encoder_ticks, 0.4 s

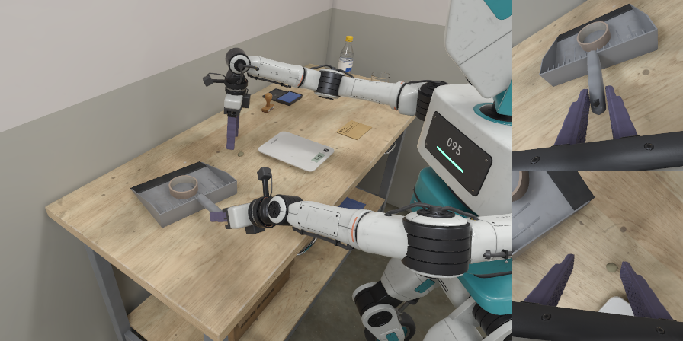R joints 80 47 -57 59 -111 104 -159, 578 -446 82, 8 -2 -100, -25 -97 0, 72. L joints 99 9 -120 75 -100 12 -166, 643 -122 48, 50 -65 -57, -86 -44 -25, 26. Torso joints 302. Camera 667 609 703, -13 -81 -58, -99 15 1
2962,2585,1405,2722,779,3235,235,72,3173,2152,685,2896,905,2187,155,26,302

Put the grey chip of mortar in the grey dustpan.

2953,2624,1381,2710,813,3250,204,72,3173,2150,685,2894,894,2188,161,0,303
